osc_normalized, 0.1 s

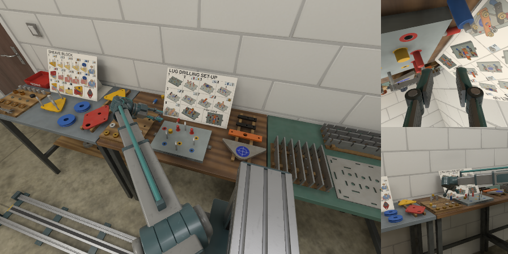R 367 -578 101, -74 -44 -51, 30 -89 34, 31. Base. Camera -21 93 786, 20 -67 -72, -96 -29 0

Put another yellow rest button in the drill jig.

[0.056, -0.048, 0.003, -0.041, -0.107, -0.044, 0.36, 0.000, 0.000, 0.000]
